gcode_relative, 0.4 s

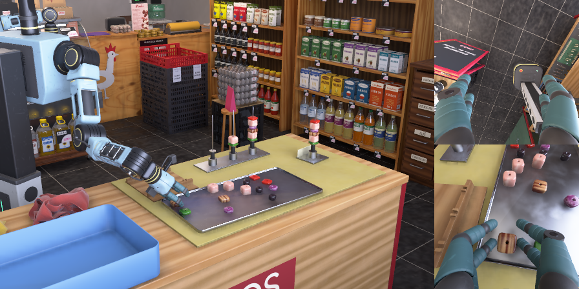R 35 -666 38, 66 -16 -73, -24 -97 0, 29, tips 19 -22 131, 19 23 131, -19 25 131, -19 -25 131. L 418 342 302, 0 0 -100, 0 -100 0, 112, tips 19 66 131, 19 -66 131, -19 -66 131, -19 66 131. Base. Camera -1122 -1576 751, 79 52 -34, 55 -84 0

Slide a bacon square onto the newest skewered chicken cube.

T1 G91 G1 X0.2 Y0.0 Z9.7 A0.0 B0.0 C0.0 S24.5
T1 M100 (thumb) 0.0 0.3 0.3
T1 M100 (index) 0.0 -1.5 0.2
T1 M100 (middle) 0.0 -2.1 0.8
T1 M100 (ring) 0.0 2.5 0.8
